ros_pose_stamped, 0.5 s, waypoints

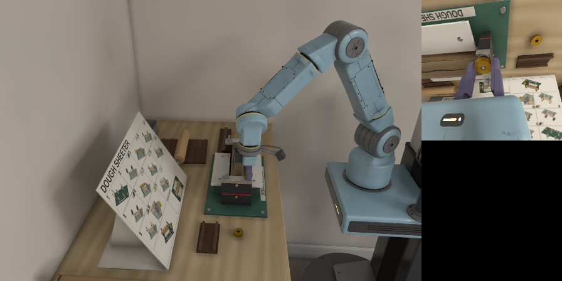R 493 204 127, -1 0 -100, -12 99 0, 28. Base. Camera 521 1126 783, 8 -86 -50, -100 -9 -1
pose: {position: {x: 0.4928, y: 0.2040, z: 0.1275}, orientation: {x: 0.060, y: -0.998, z: 0.001, w: 0.003}}
gripper: {position: 0.0276}
base: {forward: 0.0000, left: 0.0000, turn_left: 0.000}

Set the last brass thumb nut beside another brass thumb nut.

pose: {position: {x: 0.4825, y: 0.1921, z: 0.1266}, orientation: {x: 0.589, y: -0.808, z: 0.001, w: 0.003}}
gripper: {position: 0.0189}
